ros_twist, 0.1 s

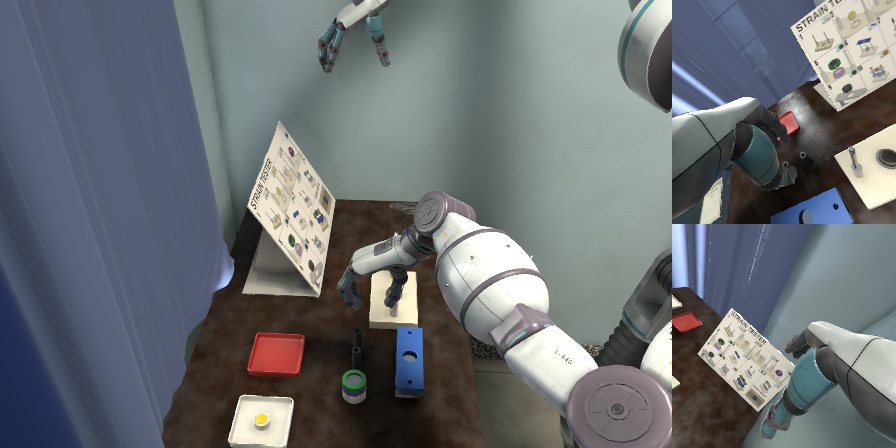R 529 -626 469, 0 0 -100, 100 0 0, 119, tips 21 -14 152, 30 130 154, 6 130 155. L 589 -127 165, 2 -1 -100, -97 25 -2, 42, tips 22 -27 153, 33 -90 154, 9 -89 154. Base. Camera 786 710 976, -12 -80 -59, -99 16 -2

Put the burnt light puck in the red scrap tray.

right_twist: {linear: {x: 0.000, y: 0.000, z: 0.000}, angular: {x: 0.00, y: 0.00, z: 0.00}}
right_gripper: {position: 0.119}
right_thumb: {thumb_x: 0.000, thumb_y: 0.000, thumb_z: 0.000}
right_index: {index_x: 0.000, index_y: 0.000, index_z: 0.000}
right_middle: {middle_x: 0.000, middle_y: 0.000, middle_z: 0.000}
left_twist: {linear: {x: -0.107, y: -0.186, z: 0.074}, angular: {x: 0.00, y: 0.00, z: 0.00}}
left_gripper: {position: 0.039}
left_thumb: {thumb_x: 0.001, thumb_y: -0.061, thumb_z: -0.001}
left_index: {index_x: 0.000, index_y: 0.038, index_z: -0.002}
left_middle: {middle_x: 0.000, middle_y: 0.025, middle_z: -0.012}
cmd_vel: {linear: {x: 0.000, y: 0.000}, angular: {z: 0.00}}
